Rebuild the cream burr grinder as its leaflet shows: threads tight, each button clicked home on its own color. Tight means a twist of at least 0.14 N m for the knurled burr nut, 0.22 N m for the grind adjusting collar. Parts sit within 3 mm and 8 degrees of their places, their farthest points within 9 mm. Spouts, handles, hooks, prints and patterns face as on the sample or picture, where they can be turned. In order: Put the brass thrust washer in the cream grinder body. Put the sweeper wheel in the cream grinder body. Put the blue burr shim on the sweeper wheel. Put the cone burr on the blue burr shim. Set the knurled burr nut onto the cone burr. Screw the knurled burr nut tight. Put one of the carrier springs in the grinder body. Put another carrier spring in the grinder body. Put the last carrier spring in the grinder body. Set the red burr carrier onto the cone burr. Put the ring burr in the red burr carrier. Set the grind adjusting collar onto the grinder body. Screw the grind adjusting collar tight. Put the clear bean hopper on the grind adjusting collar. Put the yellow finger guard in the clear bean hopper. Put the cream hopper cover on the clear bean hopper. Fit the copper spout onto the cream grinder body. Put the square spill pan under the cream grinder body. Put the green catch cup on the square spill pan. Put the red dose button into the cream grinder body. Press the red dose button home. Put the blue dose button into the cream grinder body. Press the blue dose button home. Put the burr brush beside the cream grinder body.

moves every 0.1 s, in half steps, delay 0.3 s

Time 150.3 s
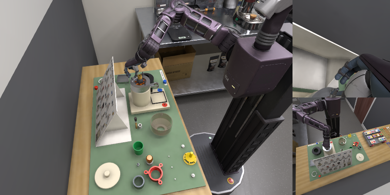C547 R482648425500600500403500524021t513522605i520556606m505556606r492534555l482533550e536587478

R569556466500468500500
R575574478500464500500e495530513
R575584486500462500500
R573590492501462498500
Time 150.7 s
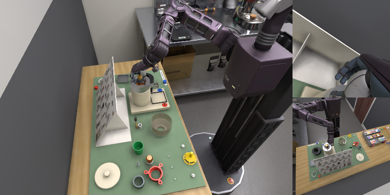C547 R493654416500600500400500505021t513522605i520556606m505556606r492534555l482533550e534589477

R570592495501462498500
R568594494500464500500
R565594495500466500500e497582518
R556588496500472500500
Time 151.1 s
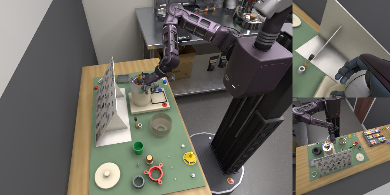C547 R506669414500600500402500482021t513522605i520556606m505556606r492534555l482533550e533598480

R543578497500478500500
R528562497500486500500e507568509
R512546497
R504528500
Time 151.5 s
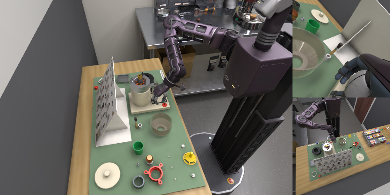C547 R518688413500600500408500461021t513522605i520556606m505556606r492534555l482533550e532614482

R500512500
R501504498
R501500498
hold
